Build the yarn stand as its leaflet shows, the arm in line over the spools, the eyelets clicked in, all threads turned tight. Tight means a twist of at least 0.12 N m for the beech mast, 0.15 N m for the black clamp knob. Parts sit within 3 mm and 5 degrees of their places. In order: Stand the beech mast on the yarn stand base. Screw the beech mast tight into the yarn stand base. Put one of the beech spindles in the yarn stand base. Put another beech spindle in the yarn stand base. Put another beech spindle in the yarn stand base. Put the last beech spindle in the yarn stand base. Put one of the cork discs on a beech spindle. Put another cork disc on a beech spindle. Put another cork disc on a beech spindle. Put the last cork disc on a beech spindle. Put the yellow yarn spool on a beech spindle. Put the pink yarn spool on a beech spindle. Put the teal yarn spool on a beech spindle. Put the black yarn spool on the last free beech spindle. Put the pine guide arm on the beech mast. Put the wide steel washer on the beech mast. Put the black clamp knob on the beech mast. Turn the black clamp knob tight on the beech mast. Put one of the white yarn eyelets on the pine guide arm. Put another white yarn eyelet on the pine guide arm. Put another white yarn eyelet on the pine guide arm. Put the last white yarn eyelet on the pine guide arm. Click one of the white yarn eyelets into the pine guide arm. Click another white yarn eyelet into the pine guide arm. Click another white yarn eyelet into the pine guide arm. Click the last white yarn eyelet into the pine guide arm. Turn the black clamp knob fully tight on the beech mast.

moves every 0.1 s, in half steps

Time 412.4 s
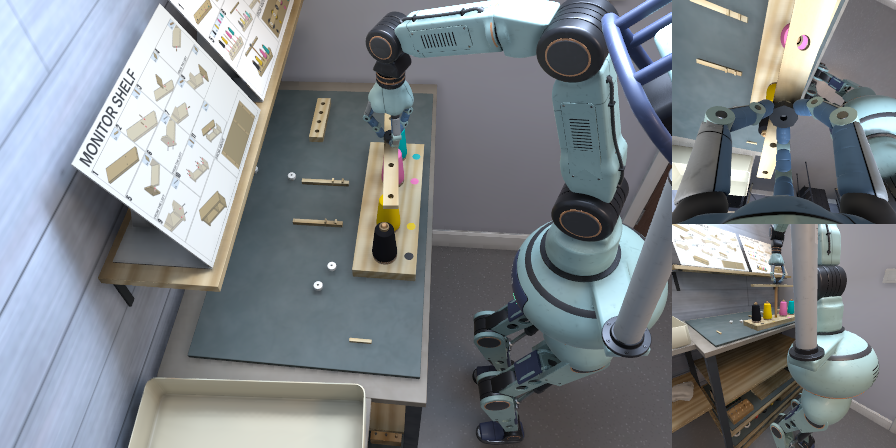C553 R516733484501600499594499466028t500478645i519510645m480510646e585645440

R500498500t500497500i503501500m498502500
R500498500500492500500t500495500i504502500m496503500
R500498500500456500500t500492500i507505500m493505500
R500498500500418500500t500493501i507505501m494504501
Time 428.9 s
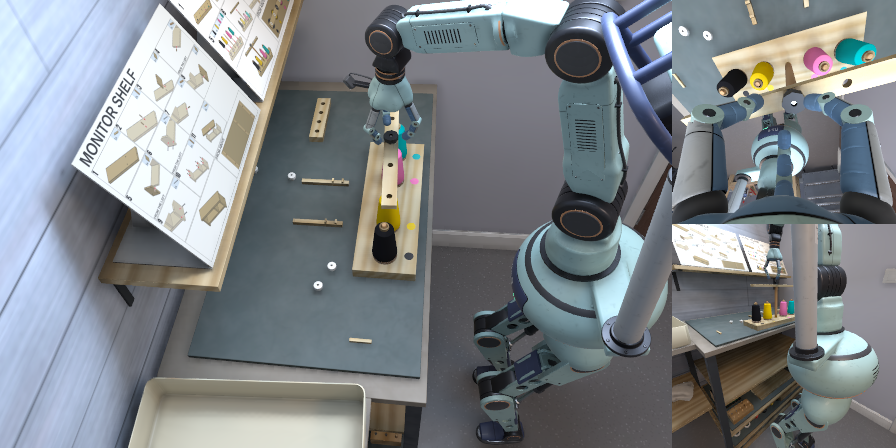C553 R515727481501600500579500561052t500465647i530517647m471517647e588644437

R484498408502480501500
R482506403500478500500
R485514402498478499500
R486518405498478499500
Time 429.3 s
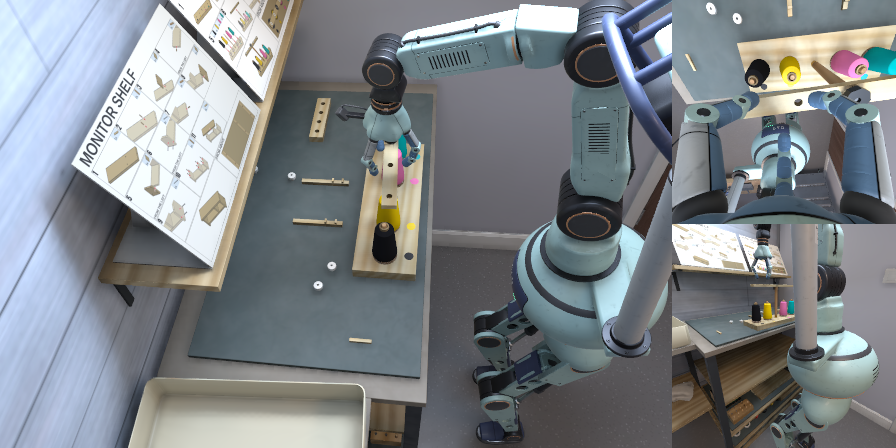C553 R512729458501600501567499574064t500460647i534519647m466520647e592643433

R485518411497480501500
R488514428497484501500
R494512453497490501500
R495508478
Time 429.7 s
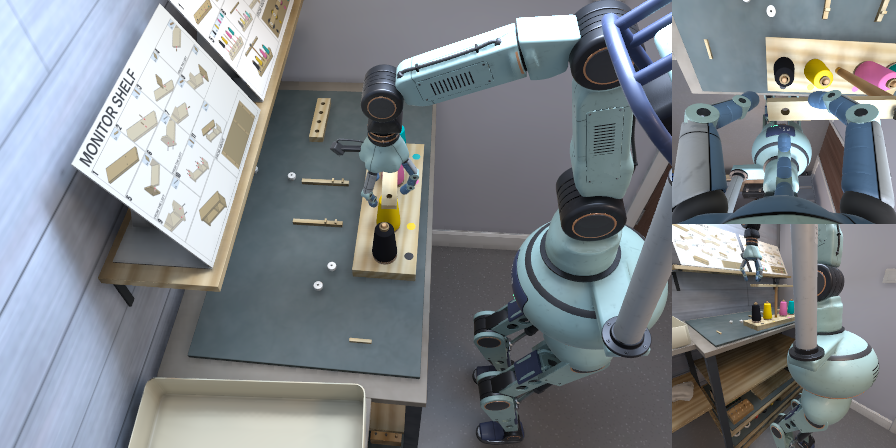C553 R510732442500600501558499582064t500460647i534519647m466520647e592643432

R498502495
hold
hold
R501510503
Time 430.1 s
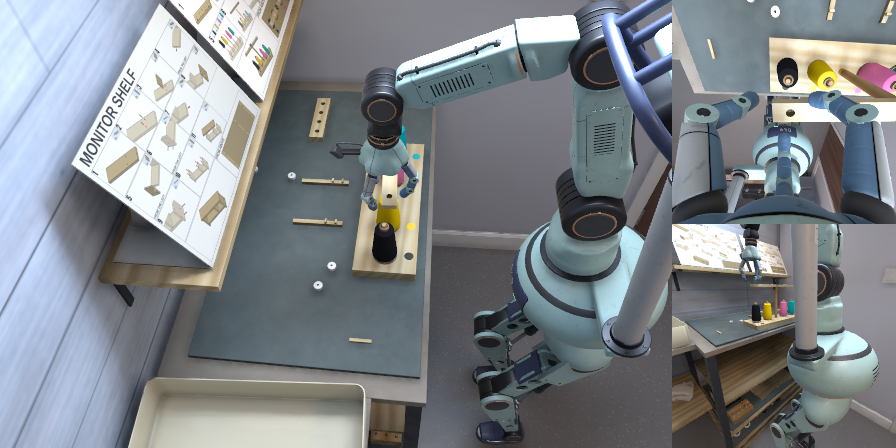C553 R509732441500600500558500582064t500460647i534519647m466520647e592643432

R501522503
R499526502
R500524500
R496516500
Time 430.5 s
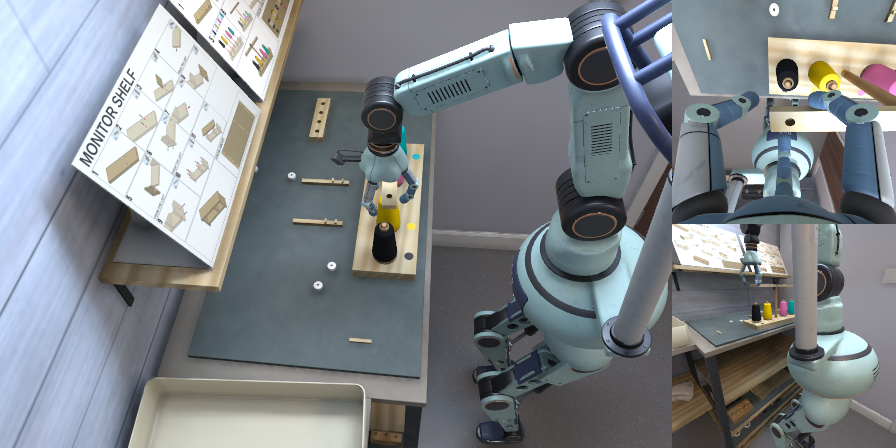C553 R509737442500600500558500582064t500460647i534520647m466520647e590643432

R490504502
R488500501
R488500501
R487500500
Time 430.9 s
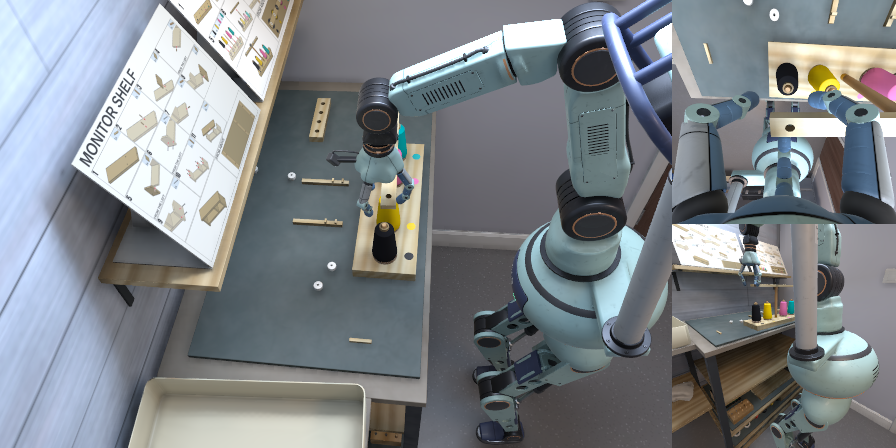C553 R507738442500600500558500582065t500460647i534520647m464521647e588644432

R488500501m501499500
R493500501
R496500500m503497500
Rm504497500
Rm505496499
Rm506496499
R496500500m507495499
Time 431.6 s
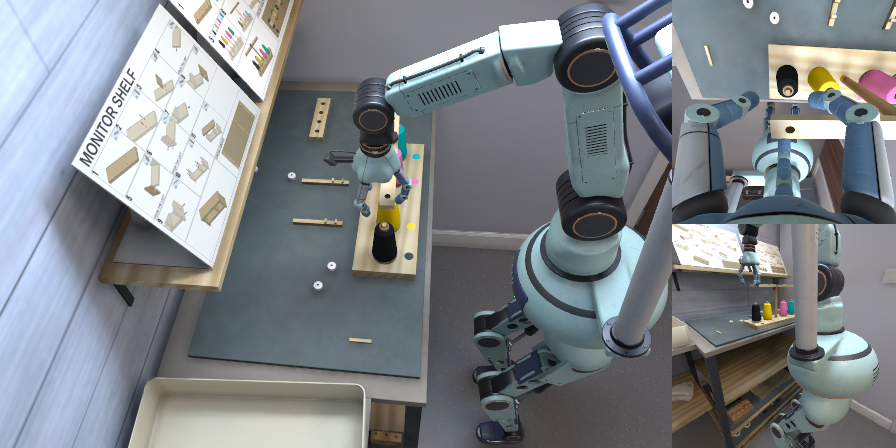C553 R506738442500600500558500582066t500460647i534520647m462522647e586644432

R493500501m507495499
hold
Rm508495499
Rm509494499
Rm509494498
Rm510494498
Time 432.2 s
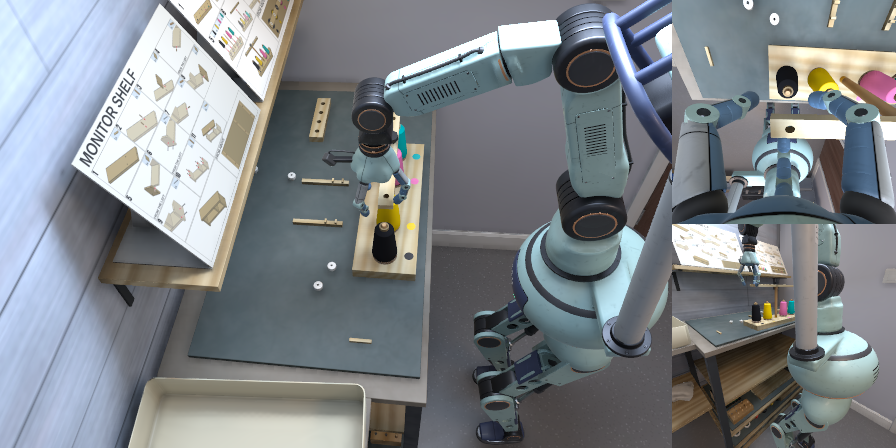C553 R505738442500600500558500582065t500460647i534520647m463521647e586645433

R496500500
R493500501
Rm509494498
R496502500m510494498
hold
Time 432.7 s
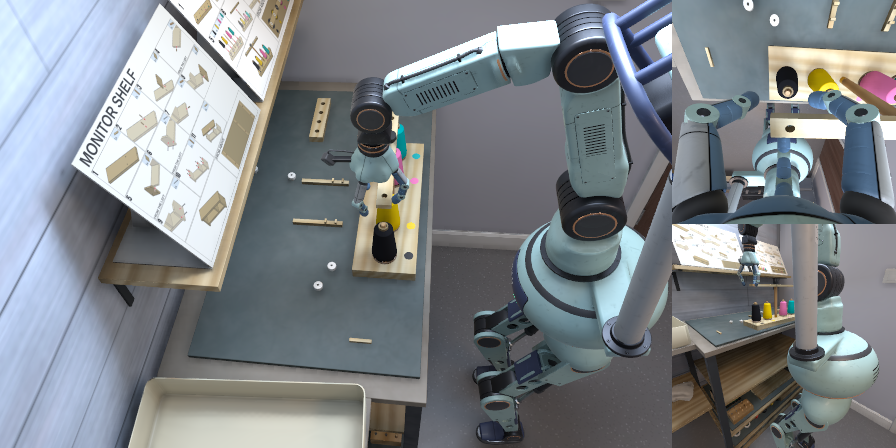C553 R505738442500600500558500582064t500460647i534520647m465520646e585645433

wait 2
R496502500
hold
R496500500
hold
R496502500
hold
R503498499m508495499
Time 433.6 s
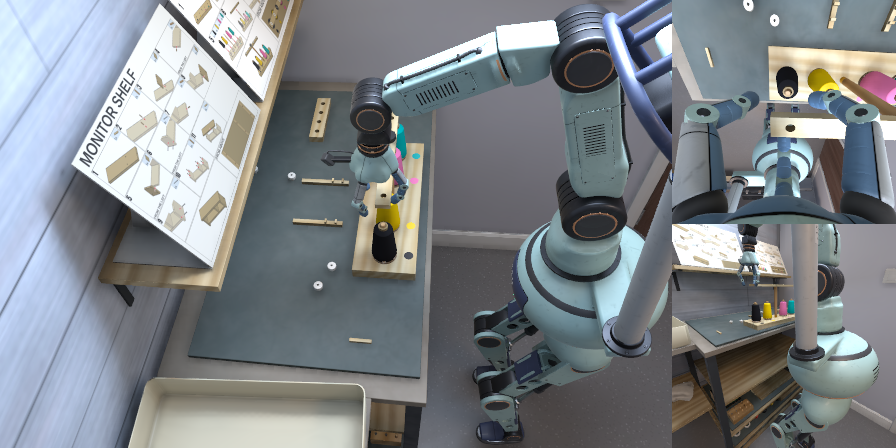C553 R505738442501600500558500582063t500460647i534520647m466520646e585645433

R509492500
R507476499
R500462500m507496498
R500474500
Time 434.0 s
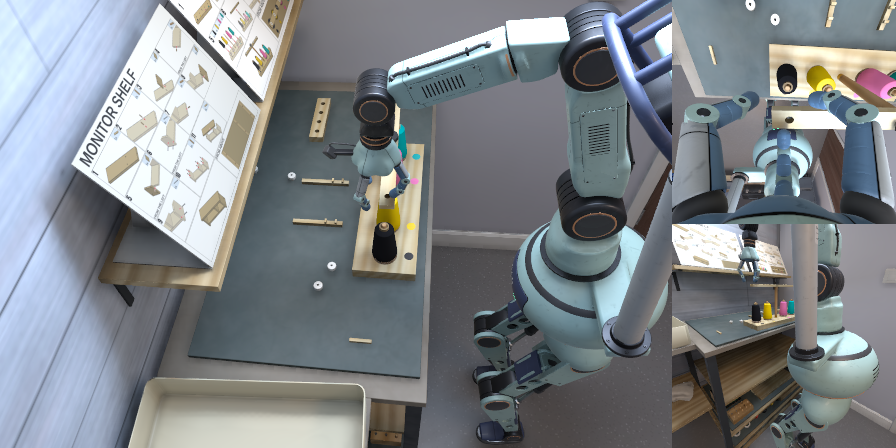C553 R506732442500600500558500582058t500460647i534520647m472516645e588644432

R500492500m496503501
Rm493504501
hold
R502500505t500506500i496498500m503498501
